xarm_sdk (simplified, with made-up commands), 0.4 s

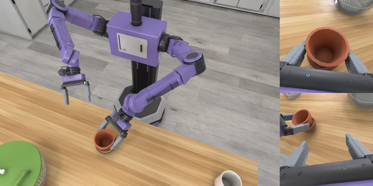R 625 -65 155, 67 42 -61, 46 -88 -10, 94. L 719 125 84, 73 -37 -58, -45 -89 0, 93. Camera 979 391 896, -55 -22 -81, -37 93 0
right.set_servo_cartesian([625.1, -65.2, 155.4, -170.6, -51.5, 20.5])
right.set_gripper_position(850)
left.set_servo_cartesian([719.3, 125.3, 83.6, 180.0, -54.7, -26.6])
left.set_gripper_position(845)

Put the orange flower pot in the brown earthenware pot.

right.set_servo_cartesian([624.9, -65.3, 155.4, -170.6, -51.5, 20.4])
left.set_servo_cartesian([700.3, 134.7, 87.5, 179.9, -54.8, -26.6])
left.set_gripper_position(850)
